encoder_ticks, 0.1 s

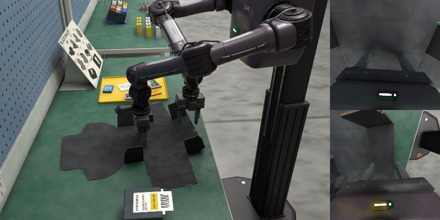R joints 80 13 -112 109 -70 -21 96, 323 -12 52, 6 0 -100, -100 2 -6, 60. L joints 77 1 -111 57 -65 0 -32, 517 1 15, 1 0 -100, -2 -100 0, 80. Torso joints 795. Base. Camera 674 1089 806, -19 -83 -52, -97 23 -1
2955,2199,768,3286,1257,1810,3136,60,2923,2059,782,2700,1311,2045,1683,80,795,0,0,2048

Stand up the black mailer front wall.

2932,2189,738,3256,1294,1788,3115,61,2914,2056,777,2693,1317,2045,1680,80,794,0,0,2048
